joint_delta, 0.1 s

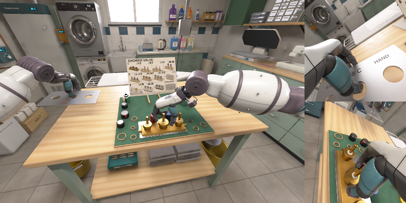R joints 114 61 -83 118 88 -55 -1, 658 -149 78, 1 0 -100, 52 85 0, 38, tips 22 18 153, 22 98 155, 8 55 98. L joints 97 49 -50 89 49 -69 32, 924 345 143, 19 0 -98, -98 0 -19, 50, tips 22 -23 153, 30 -93 155, 6 -93 155. Torso joints 389. Base. Head -10 33. Camera 239 -15 479, 83 -14 -55, -17 -99 0

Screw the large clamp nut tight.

R469475541440641447247499t499500500i500500500m500499497 L502499500498503497498485t500487498i500509499m500504498 B500500500 E500501
